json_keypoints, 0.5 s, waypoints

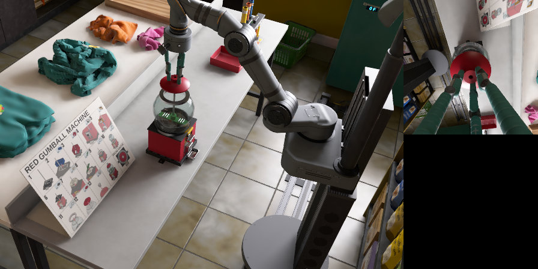R 616 -8 380, 1 1 -100, 93 36 1, 33. Base. Camera 246 1312 1362, 13 -72 -68, -96 -25 8
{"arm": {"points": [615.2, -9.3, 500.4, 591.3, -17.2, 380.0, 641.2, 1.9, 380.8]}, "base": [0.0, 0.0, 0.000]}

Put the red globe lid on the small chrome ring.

{"arm": {"points": [616.1, -9.2, 489.5, 595.7, -15.6, 369.4, 635.9, 0.0, 369.5]}, "base": [0.0, -0.3, 0.000]}
